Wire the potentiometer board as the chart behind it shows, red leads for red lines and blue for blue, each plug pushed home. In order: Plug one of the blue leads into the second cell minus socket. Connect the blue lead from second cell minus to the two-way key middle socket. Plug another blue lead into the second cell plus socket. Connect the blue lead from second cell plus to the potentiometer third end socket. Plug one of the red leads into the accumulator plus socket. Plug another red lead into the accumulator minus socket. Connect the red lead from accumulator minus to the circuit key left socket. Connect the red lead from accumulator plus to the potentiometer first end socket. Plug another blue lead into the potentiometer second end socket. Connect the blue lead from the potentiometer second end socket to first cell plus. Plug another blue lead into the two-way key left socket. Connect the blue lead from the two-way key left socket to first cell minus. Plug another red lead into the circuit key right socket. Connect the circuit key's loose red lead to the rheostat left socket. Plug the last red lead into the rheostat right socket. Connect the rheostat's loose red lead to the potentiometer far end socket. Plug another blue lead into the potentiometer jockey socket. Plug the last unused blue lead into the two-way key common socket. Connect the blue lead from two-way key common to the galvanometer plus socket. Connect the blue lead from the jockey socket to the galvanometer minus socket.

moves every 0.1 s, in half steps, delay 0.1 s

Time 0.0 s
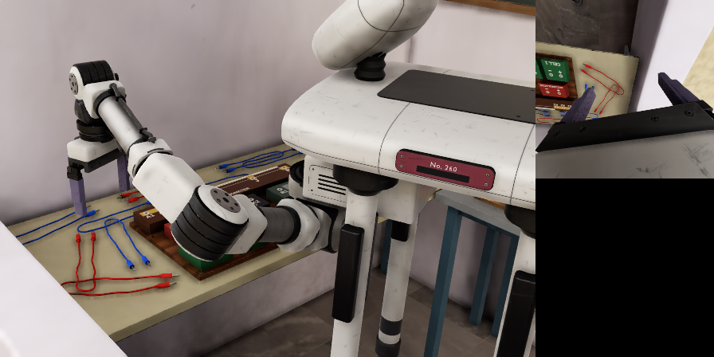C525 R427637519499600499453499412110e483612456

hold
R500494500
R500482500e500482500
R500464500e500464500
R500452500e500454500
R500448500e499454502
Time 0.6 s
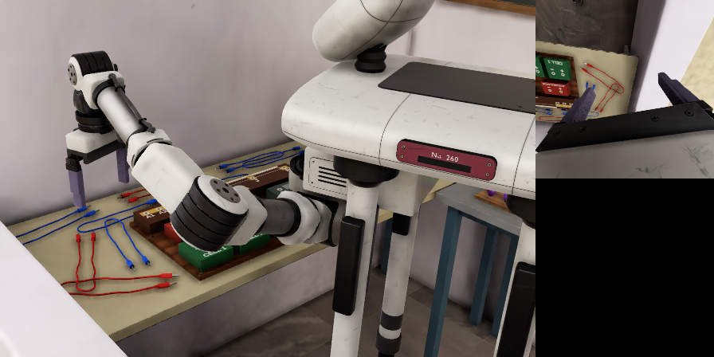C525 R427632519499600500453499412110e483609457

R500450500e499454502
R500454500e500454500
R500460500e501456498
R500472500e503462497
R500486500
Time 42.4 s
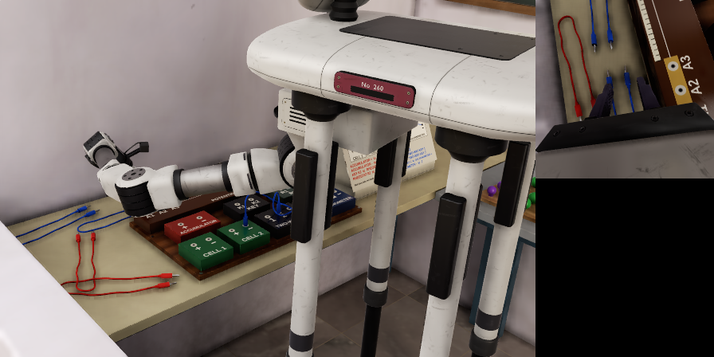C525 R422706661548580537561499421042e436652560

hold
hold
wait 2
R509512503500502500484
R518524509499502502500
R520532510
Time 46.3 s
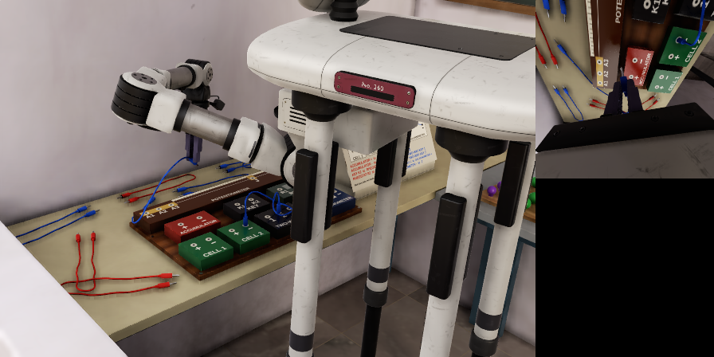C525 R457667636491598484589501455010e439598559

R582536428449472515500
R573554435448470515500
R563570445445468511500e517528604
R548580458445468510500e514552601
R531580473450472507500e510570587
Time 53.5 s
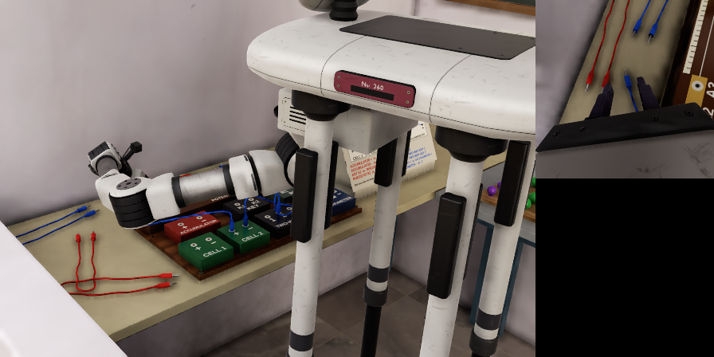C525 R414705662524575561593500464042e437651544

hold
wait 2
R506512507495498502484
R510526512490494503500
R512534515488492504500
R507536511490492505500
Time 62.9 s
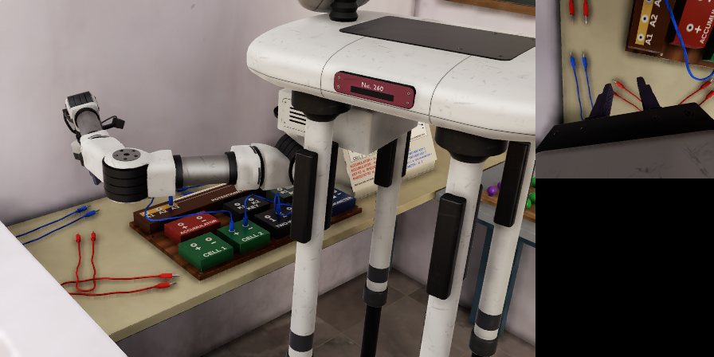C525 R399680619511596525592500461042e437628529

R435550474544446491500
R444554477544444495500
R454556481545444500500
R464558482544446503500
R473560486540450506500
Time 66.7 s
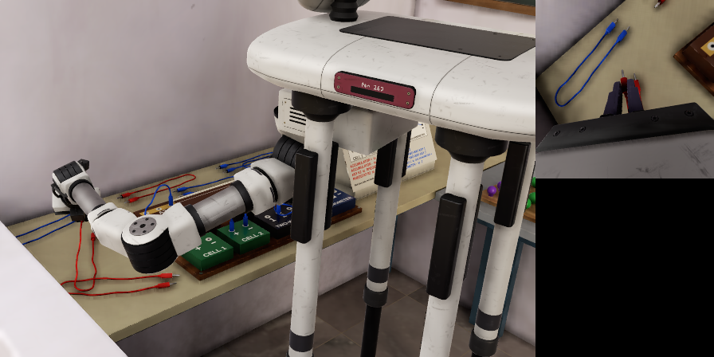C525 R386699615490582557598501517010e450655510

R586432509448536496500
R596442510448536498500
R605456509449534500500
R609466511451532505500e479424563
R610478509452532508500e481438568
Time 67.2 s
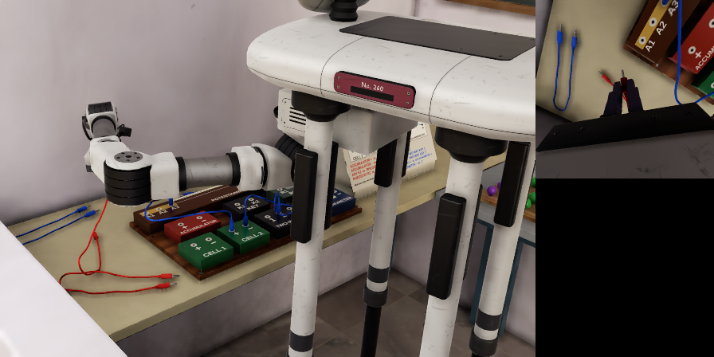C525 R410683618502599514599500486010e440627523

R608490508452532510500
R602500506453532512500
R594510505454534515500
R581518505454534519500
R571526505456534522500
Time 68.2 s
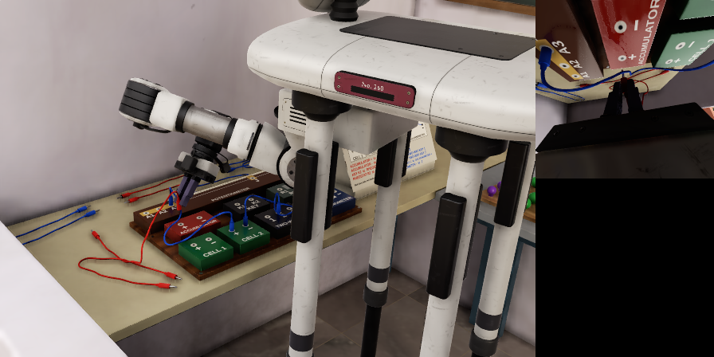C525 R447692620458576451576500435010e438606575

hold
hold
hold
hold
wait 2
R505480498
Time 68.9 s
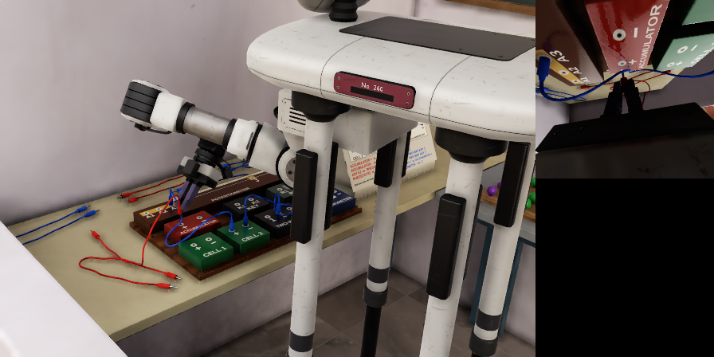C525 R447694620457575450575499434010e438608578

R510458497
R515442495
R517438494
R515450495
R510466497
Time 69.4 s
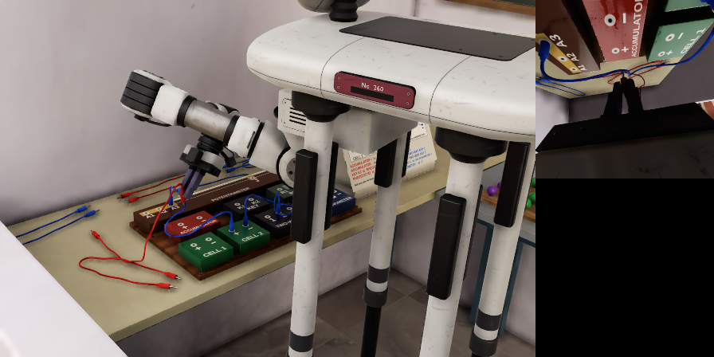C525 R450685620457575450575500434010e440601575

R505482498
hold
R500500500
hold
hold
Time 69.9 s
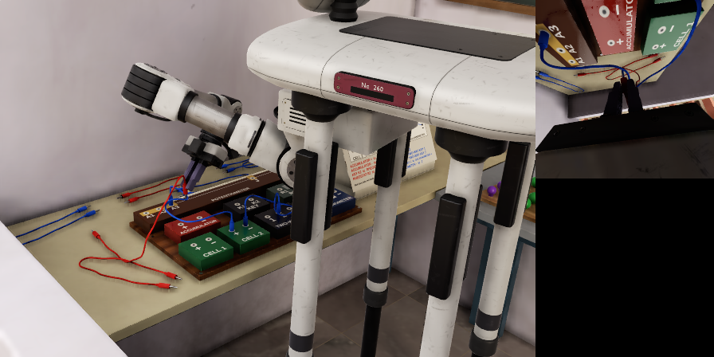C525 R452678619457575450575499434010e441598574

hold
hold
R512470502
R522444504
R516454502
R506484500
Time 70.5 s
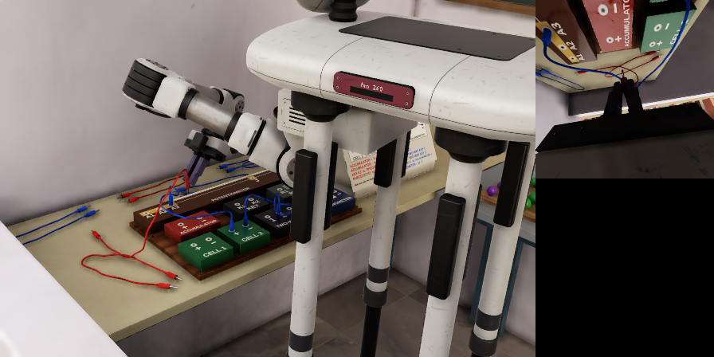C525 R454673620457575450575500434010e442595574

R500498500
hold
hold
hold
hold
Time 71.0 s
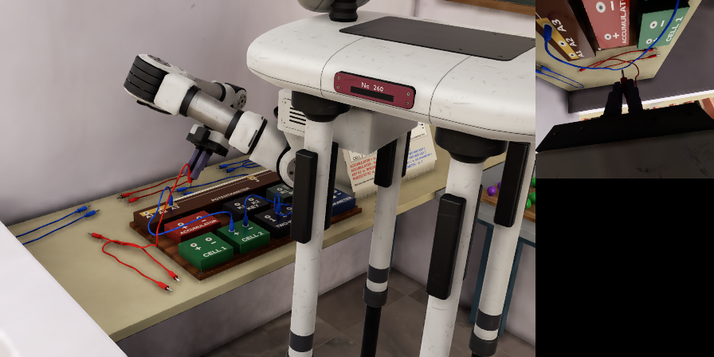C525 R455670619457575450575499434010e442593574

hold
hold
hold
hold
hold
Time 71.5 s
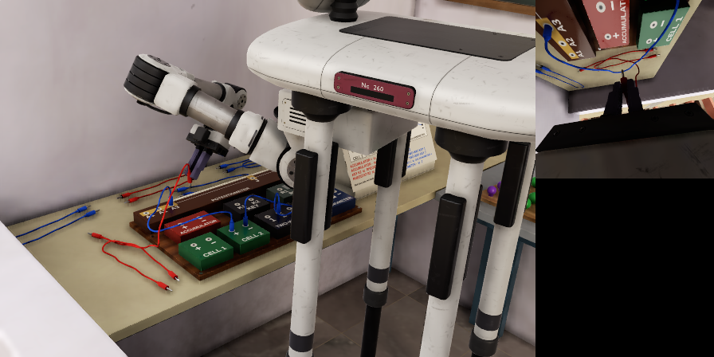C525 R455670619457575450575499434010e442593574

hold
hold
hold
hold
hold
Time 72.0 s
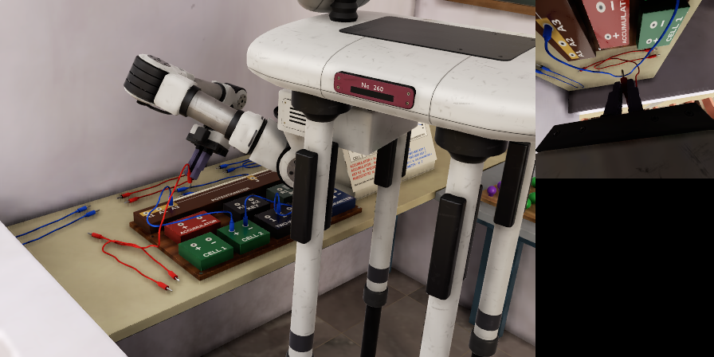C525 R455670619457575450575499434010e442593574

hold
hold
R494528500
R487556501
R480576501
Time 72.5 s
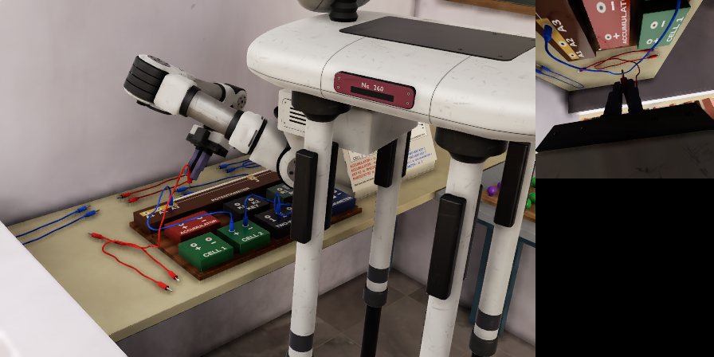C525 R454672619457575450575500434010e442595574

R478578502
R478570502
R479556505501500503500
R484538503
R491524501
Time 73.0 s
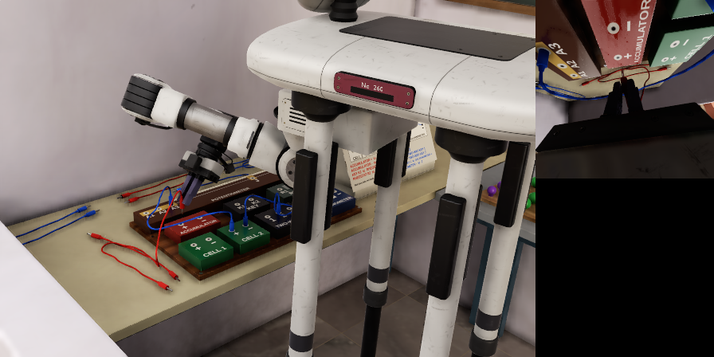C525 R449691620457575450575500434010e439605578

hold
hold
hold
R500500500
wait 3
R501506498497500501500
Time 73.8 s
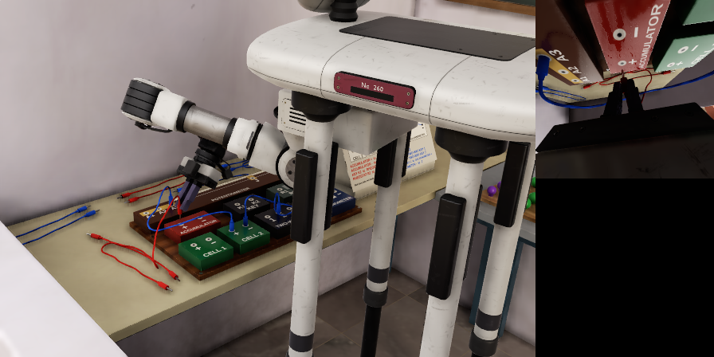C525 R447694620456575450575500434010e439607578

R501512498496500500500
R503514499
R502512501
R500512500499500502500
R500514500
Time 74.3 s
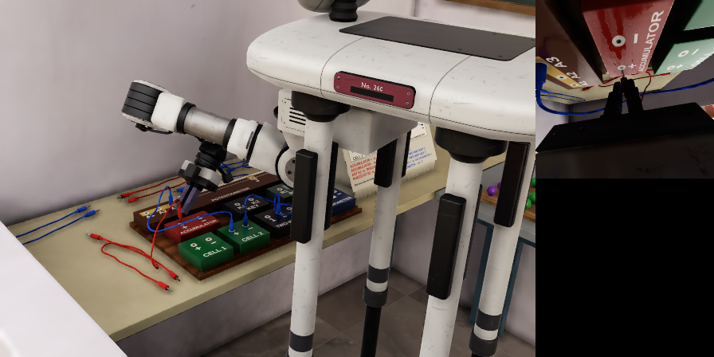C525 R448696620456574449575499434010e439609580

R500510500
R500504500
hold
hold
R500512500
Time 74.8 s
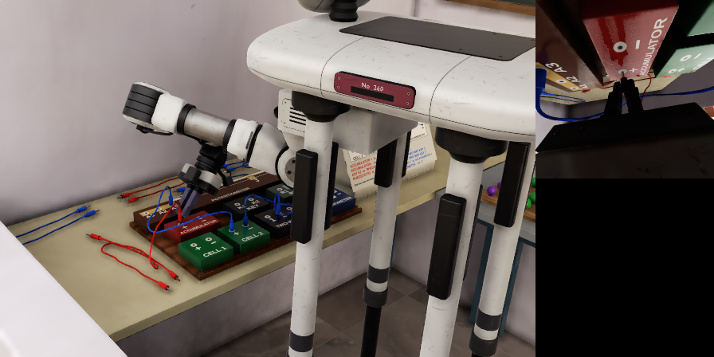C525 R448698620455573448575500434010e439610581

R500522500
R500528500
R500528500
R498526499
hold
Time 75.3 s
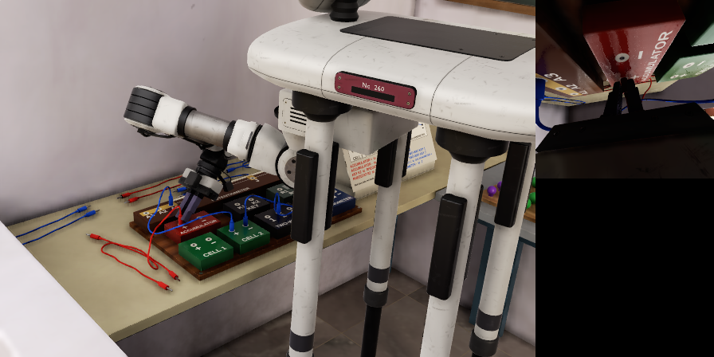C525 R448702620455572448575500434011e439613583

hold
R500508500e495506490
R498502499503500497512e496502488
R498500499e497500490
hold
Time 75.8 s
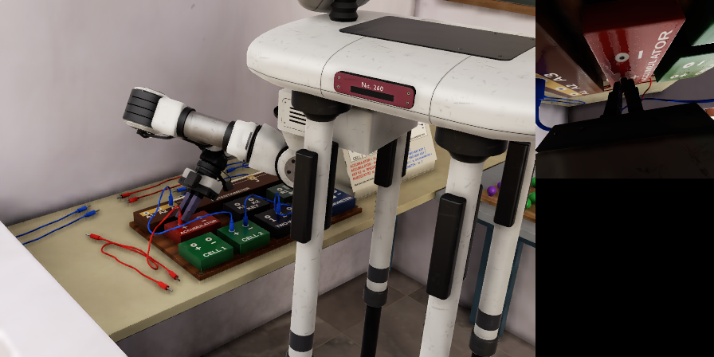C525 R448702620455573448576500434010e438613582

R500500500
hold
hold
R503496503
R515476516e514470525
R529452532e525448537
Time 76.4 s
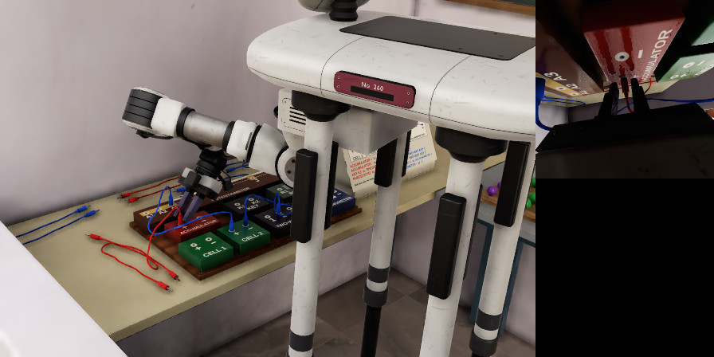C525 R448702620456573449576500434022e438613582

R535428539501502498500e527442531
R533416532504506495500e519450507
R520428510514522484500e496460447
R505450487525540473477e479472385
R495466468528550466500e472488345
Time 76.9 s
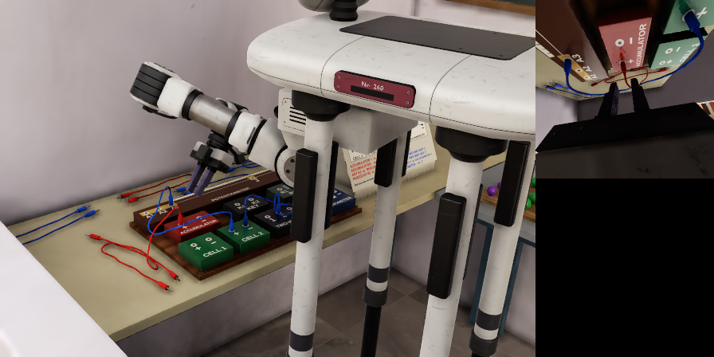C525 R455684628456578455570499429022e442600583

R494474459527554461500e474528322
R490482452522554457500e487550312
R487488444519552456500e508552317
R484494434514552456500e527548329
R483500430510552455500e539544355
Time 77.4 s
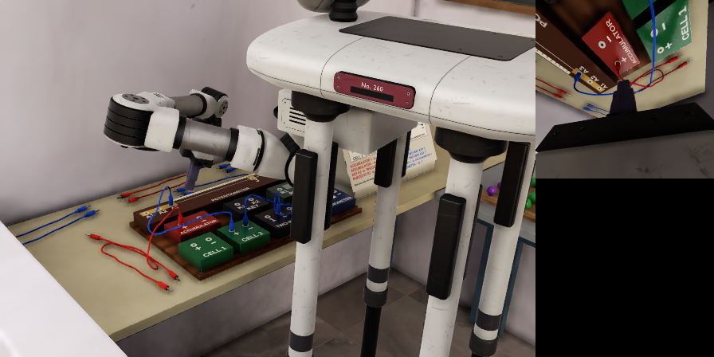C525 R454678616477597492529499404000e438606537

R482510427505554453500
R482516429500554453500
R482526429494554453500
R482532429489554455500
R484540434484554456500
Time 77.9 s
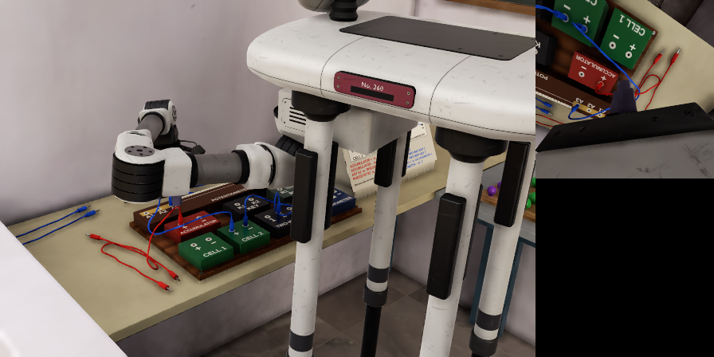C525 R449681597518598496481500402000e447620509

R484544441481554459500e480514535
R487550450477554459500e468476563
R488552457472554462500e461458588
R489554466468554467500e457468610
R490558475468552471540e462502608
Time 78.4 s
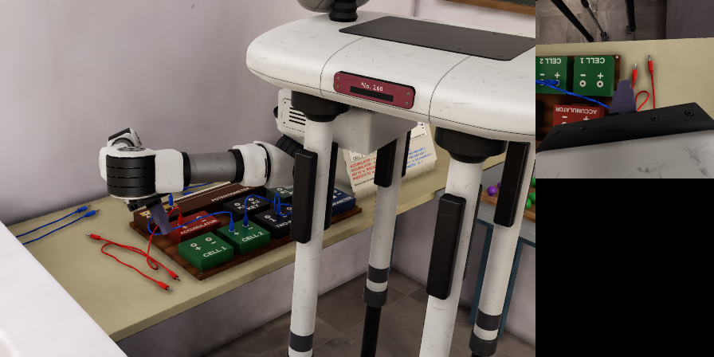C525 R446693582546581463437500423000e441620520

R493554485477536481540e474520582
R496548492488518491540
R499528497496506499540
R500510500499502502540
R500500500499500502527
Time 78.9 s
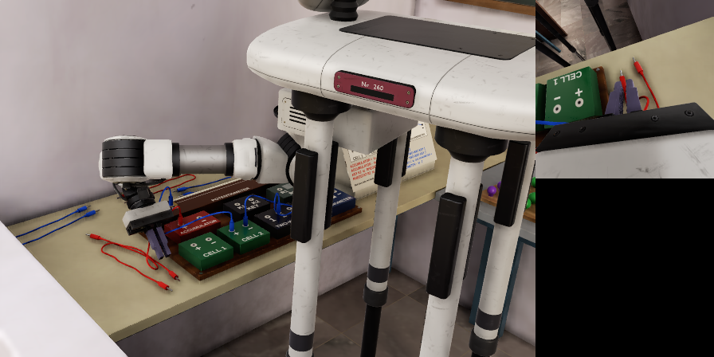C525 R444705578544565438418500442014e435624537

R500500500500500500500
hold
hold
hold
R500500500500500500485
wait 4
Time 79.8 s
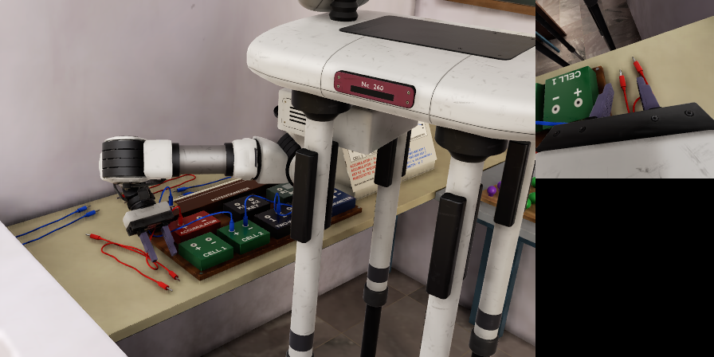C525 R444705578544565438418500442041e435624537

hold
R508506496502498501500
R518516487
R523526483503496503500
R521532484
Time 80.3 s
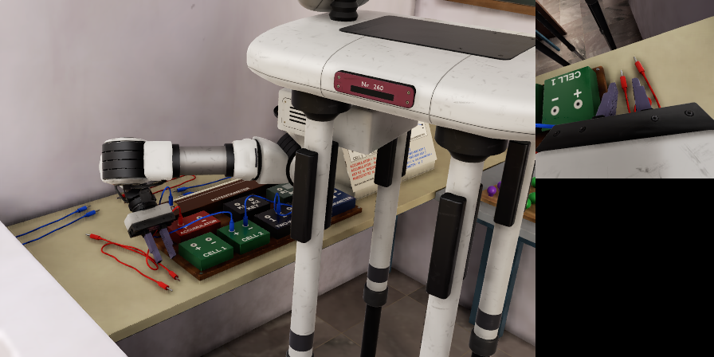C525 R446707577544566439419500442026e436624536

R515532488502498501500
R509528493502498501500
R505522498
R503514499
R500508500
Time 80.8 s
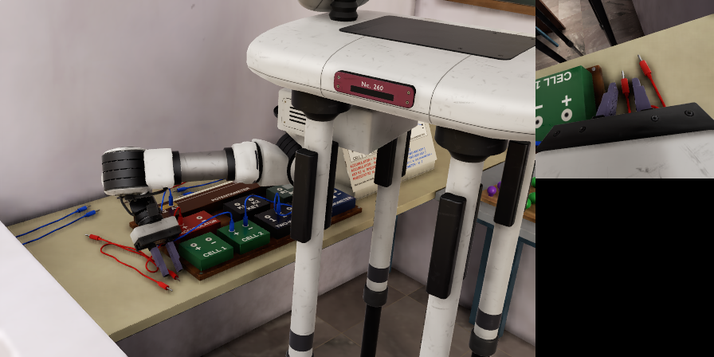C525 R449714574544568441420500440026e436628533

hold
R500504500500500500473
hold
hold
hold
R500504500
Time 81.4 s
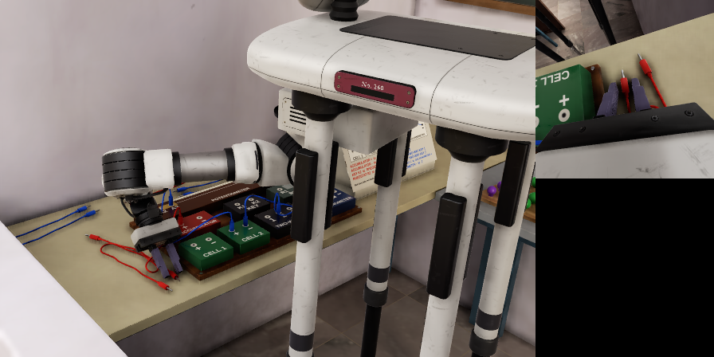C525 R449715574544567440420499440018e436628533

hold
hold
hold
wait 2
R504470501502498501500
R503436503506496502500
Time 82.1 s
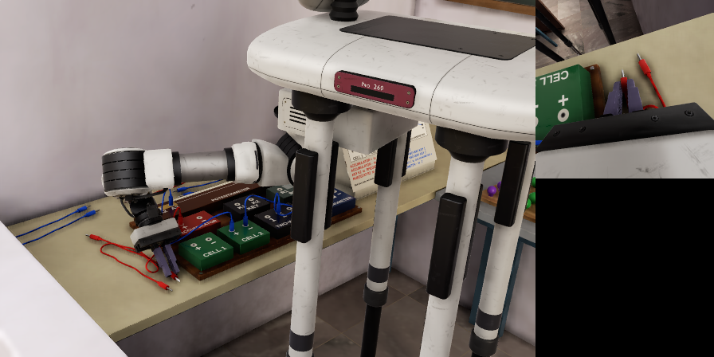C525 R449715574544567441420500440010e436628533

R503410510515486510500
R504400517523476519500
R507394528527470525500
R508394537530466528500
R510398548529464532500e549422448
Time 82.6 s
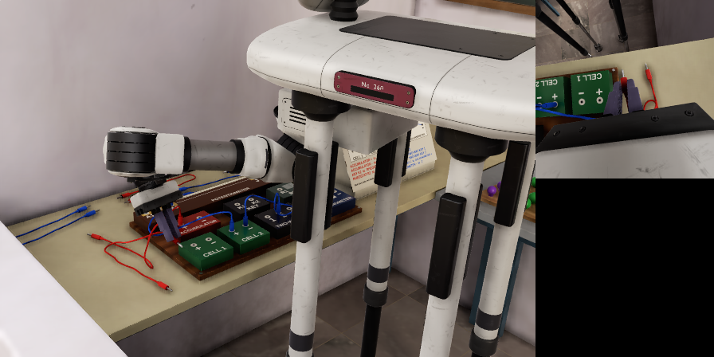C525 R450693578542581459430499429010e442612520

R513404558526464533500e541446460
R516414572525464537500e525476473
R516424583525462541500e508496490
R518440594521460546500e489498519
R520460601518458549500e473488554
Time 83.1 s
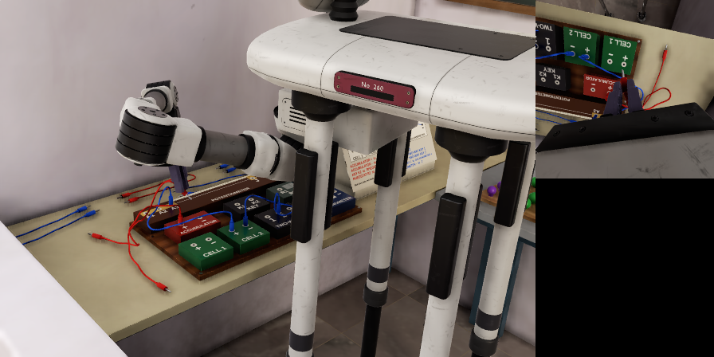C525 R454667597514599494461500408010e451600511

R520486601515456552500e460488590
R516508594512456554500e450504618
R514532582508458552500e448522645
R512550571503460550500e464506666
R508564552498462551500e486490676
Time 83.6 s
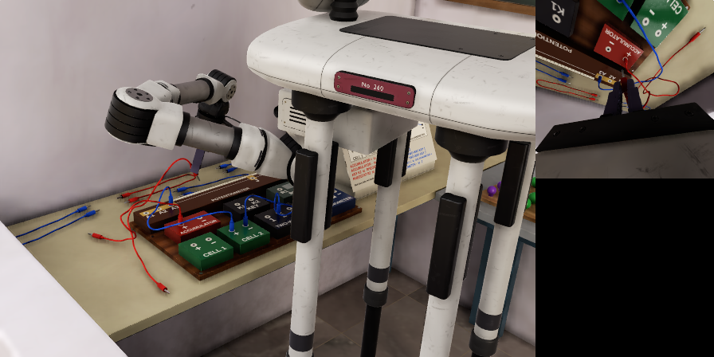C525 R458667622467594500499500400010e440600536

R505574538495464547500e502498673
R504586525493468542500e512510662
R501592513492472533500e518532641
R500578504494482521500
R500558500
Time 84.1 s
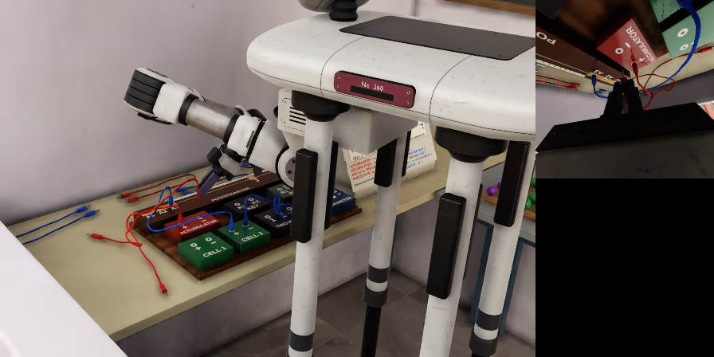C525 R459688630437575482527500404010e440602580

R499530497
hold
hold
R500500500
hold
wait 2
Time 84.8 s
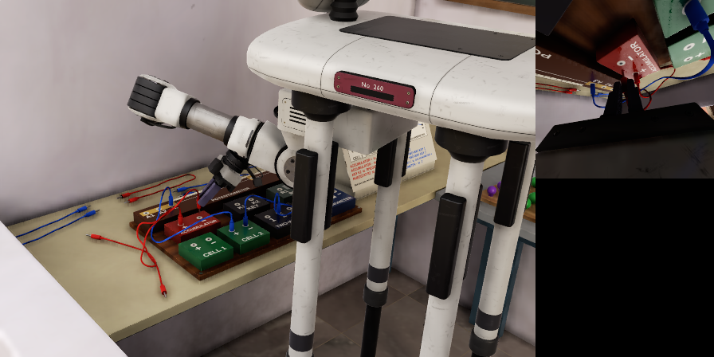C525 R459694630436574481528500404010e441607585

R500506500499500504500
R499512502498500506500
R499514502
R502512501
R500514500
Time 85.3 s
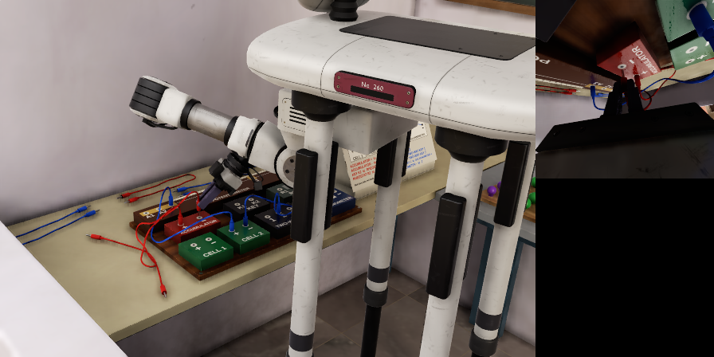C525 R459696630434572480528500404010e441609588

R500514500
R500510500
hold
hold
R500512500
R500522500
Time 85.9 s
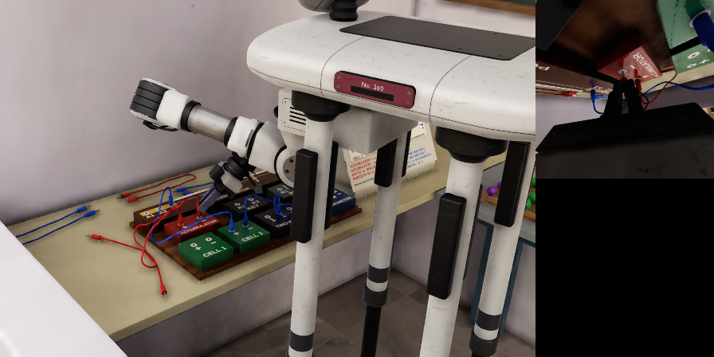C525 R459698630434572481528500404010e441610589

R500528500
R500528500
R500526500
hold
hold
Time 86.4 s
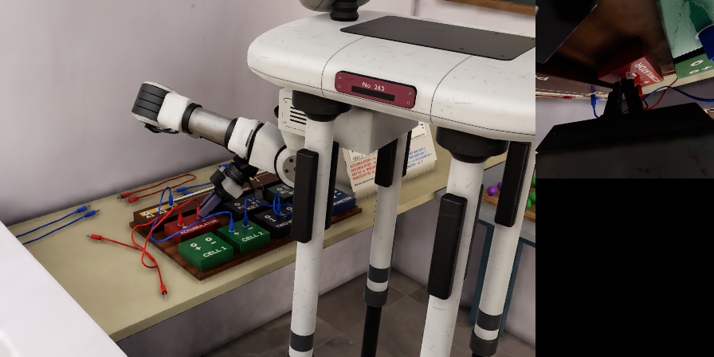C525 R459702630432571480528500404011e441613591

R498508499
R498502499500500496512
R500500500
hold
R500500500
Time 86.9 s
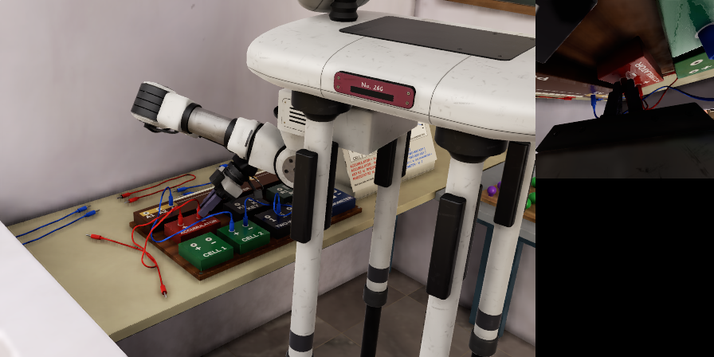C525 R459702630433572480528500404010e441613590

hold
hold
R504496501
R521478506
R541454511e525454531
